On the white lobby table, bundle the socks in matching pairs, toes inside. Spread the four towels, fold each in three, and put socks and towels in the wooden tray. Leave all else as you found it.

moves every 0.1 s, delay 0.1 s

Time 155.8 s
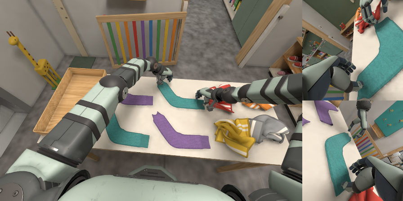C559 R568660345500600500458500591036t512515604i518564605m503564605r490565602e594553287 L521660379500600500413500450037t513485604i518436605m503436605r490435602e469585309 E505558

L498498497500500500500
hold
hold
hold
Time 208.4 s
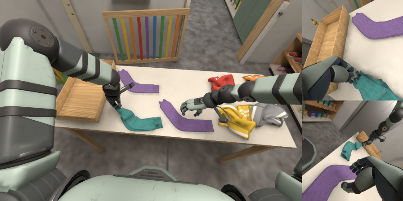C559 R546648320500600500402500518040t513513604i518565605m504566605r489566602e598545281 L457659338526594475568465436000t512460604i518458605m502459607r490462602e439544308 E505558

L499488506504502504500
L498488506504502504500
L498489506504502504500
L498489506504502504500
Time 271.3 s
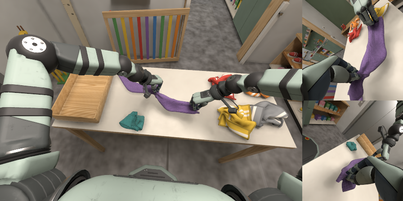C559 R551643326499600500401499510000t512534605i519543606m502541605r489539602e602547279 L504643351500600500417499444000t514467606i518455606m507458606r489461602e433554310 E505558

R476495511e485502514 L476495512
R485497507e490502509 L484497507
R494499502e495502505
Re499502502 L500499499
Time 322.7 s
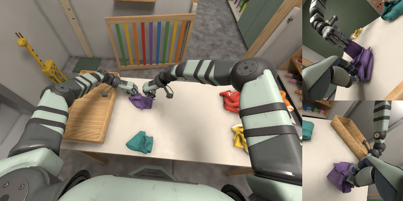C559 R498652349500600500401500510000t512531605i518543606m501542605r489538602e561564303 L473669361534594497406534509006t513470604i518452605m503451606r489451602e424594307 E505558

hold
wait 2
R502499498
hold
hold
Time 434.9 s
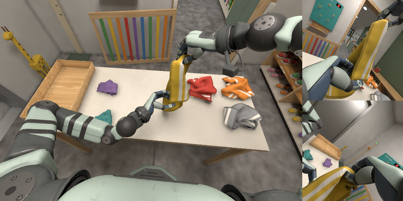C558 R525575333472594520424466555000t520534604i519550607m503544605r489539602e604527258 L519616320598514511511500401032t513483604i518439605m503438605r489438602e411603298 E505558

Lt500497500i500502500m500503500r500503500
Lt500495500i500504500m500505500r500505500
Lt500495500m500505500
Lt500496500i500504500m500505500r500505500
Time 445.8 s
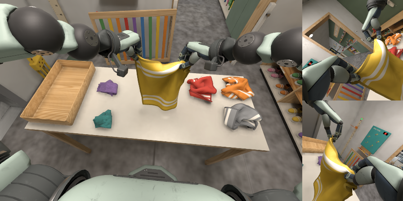C558 R527586337459591505461477589001t517534605i516549607m503544605r489539602e603529262 L488578340520594528446534423000t513468606i517455606m502459607r489462602e402531281 E505558

R497508500488504511500 L500496499
R497509499488504511500 L500496499
R497509499488504511500 L500496499
R497508499488504511500 L500496498
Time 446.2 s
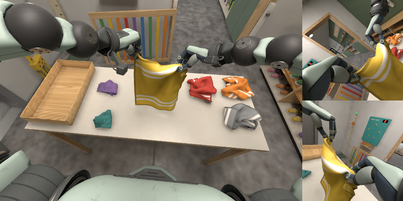C558 R525589337445583493469488594001t517533605i516549606m503544605r489539602e604533265 L488577340520594528446534423000t513468606i517455606m502459607r489462602e402530281 E505558

R497508499488503511500t500530484 L500496498
R496509500489503511500 L500495498
R493510499492504512500 L500494499
R488511498496505514500 L500494499
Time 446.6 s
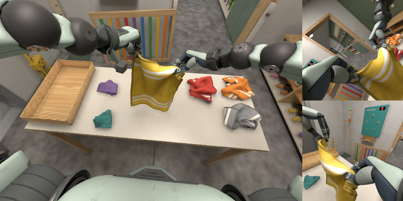C558 R523593337431571483475499597001t517533605i516549606m503544605r489539602e606539268 L488575340520594528446534423000t513468606i517455606m502459607r489462602e402530280 E505558

R486512498497506515500 L500494499
R487513498497506515500 L500494498
R487513498498506515500 L499493498
R486512498498506515500 L499493499
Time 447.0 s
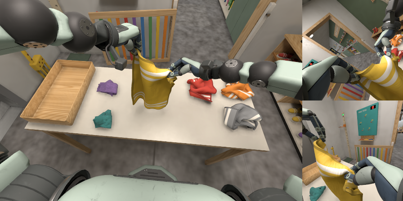C558 R517598337417554486483499599001t517533605i516549606m503544605r489539602e608547271 L488573340520594528446534423000t513468606i517455606m502460607r489462602e402529280 E505558

R486512498497506515500 L500493499e500501502
R487512498497506514500 L500494499
R492507499499504508500
R497502499500501503500
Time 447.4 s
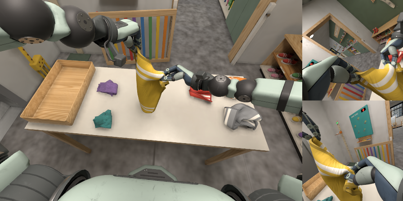C559 R511603337407535493492500600001t516533605i516549606m503544605r489539602e609557276 L488571340520594528446534423000t513468606i517455606m502460607r489462602e402529279 E505558

hold
L500499498
hold
hold
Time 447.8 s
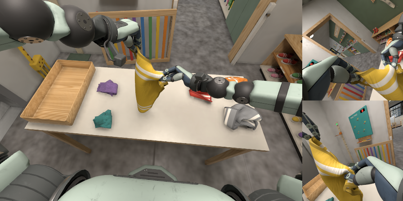C558 R511603337406534493492500600001t516533605i516549606m503544605r489539602e608559277 L488570340520594528446534423000t513468606i517455606m502460607r489462602e402529280 E505558

hold
hold
hold
hold
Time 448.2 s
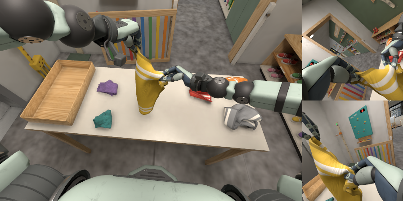C558 R511603337406534493492500600001t516533605i516549606m503544605r489539602e608559277 L488570340520594528446534423000t513468606i517455606m502460607r489462602e402529279 E505558

Ri500479491
Rt499519491i501487495m501499498r500506501
Rt497497499i501504499m500510500r499517501
Rt495481500i500516499m500515500r499526501
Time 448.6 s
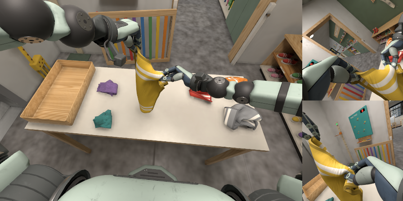C558 R511603337406534493492500600002t517533605i518549606m503546605r489542603e608559277 L488571340520594528446534423000t513468606i517455606m502460607r489462602e402529279 E505558

Rt495478500i499517499m500519500r500519500
Rt497481499i500514499r501508499
Rt499492499i500505499m500507500r501504499
Rt500499500r501503499
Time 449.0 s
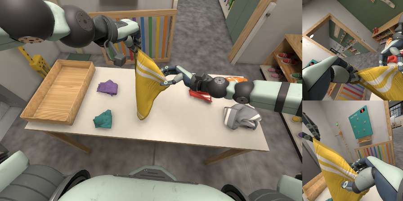C558 R511603337406534493492500600040t512513604i518566605m503565605r489563603e608559277 L488571340520594528446534423000t513468606i517455606m502460607r489462602e402529279 E505558

Ri500499500
hold
hold
hold
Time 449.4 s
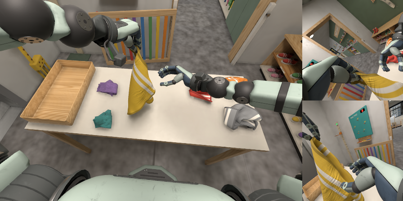C558 R511603337406534493492500600040t512513605i518566605m503566605r490566602e608559277 L488571340520594528446534423000t513468606i517455606m502460607r489462602e402529279 E505558

hold
hold
hold
R516505498500500502500
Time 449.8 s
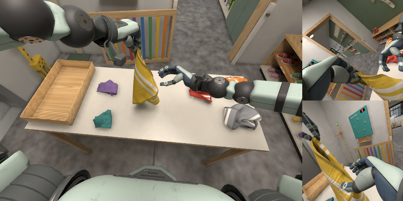C558 R511603337406534493492500600040t513513605i518566605m503566605r490566602e608559277 L488571340520594528446534423000t513468606i517455606m502460607r489462602e402529279 E505558

R532510498500500505500e518517481
R541512497500500507500e520520477
R541511497499500507500e517518478
R540512498499500506500
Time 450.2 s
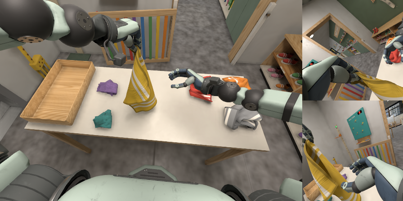C558 R526607336404526493492500600040t513513605i518566605m503566605r490566602e616566268 L488570340520594528446534423000t513468606i517455606m502460607r489462602e402529279 E505558

R536512498500500505500
R522507498500500503500
hold
hold
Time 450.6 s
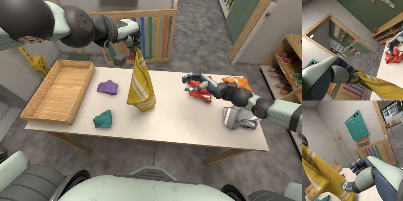C558 R536611336403521493492500600040t513513605i518566605m503566605r490566602e619569263 L488571340520594528446534423000t513468606i517455606m502460607r489462602e402529280 E505558

R498499499500500500500
hold
hold
hold
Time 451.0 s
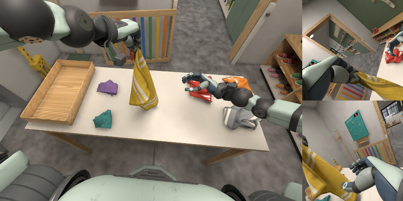C558 R536611336403521493492500600040t513513605i518566605m503566605r490566602e619569263 L488571340520594528446534423000t513468606i517455606m502460607r489462602e402529280 E505558

hold
hold
hold
hold
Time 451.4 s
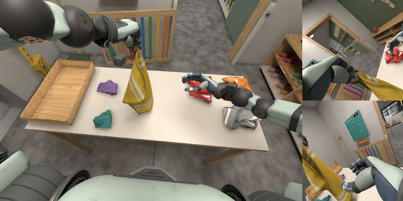C558 R536611336403521492492500600040t513513605i518566605m503566605r490566602e619569263 L488571340520594528446534423000t513468606i517455606m502460607r489462602e402529280 E505558

hold
hold
hold
hold
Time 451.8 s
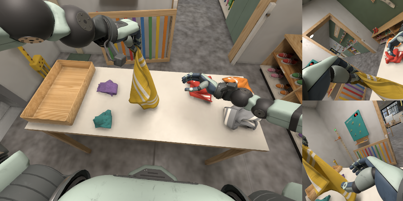C558 R536611336403521492492500600040t513513605i518566605m503566605r490566602e619569263 L488571340520594528446534423000t513468606i517455606m502460607r489462602e402529280 E505558

hold
hold
hold
hold
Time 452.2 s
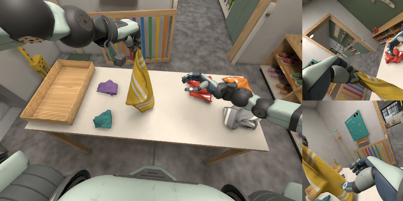C558 R536611336403521492492500600040t513513605i518566605m503566605r490566602e619569263 L488571340520594528446534423000t513468606i517455606m502460607r489462602e402529280 E505558

hold
hold
hold
hold
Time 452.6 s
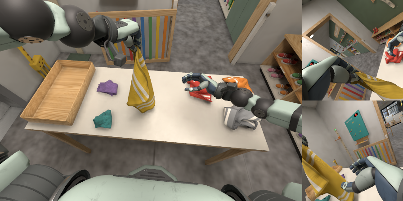C558 R536611336403521492492500600040t513513605i518566605m503566605r490566602e619569263 L488571340520594528446534423000t513468606i517455606m502460607r489462602e402529280 E505558

hold
hold
hold
hold
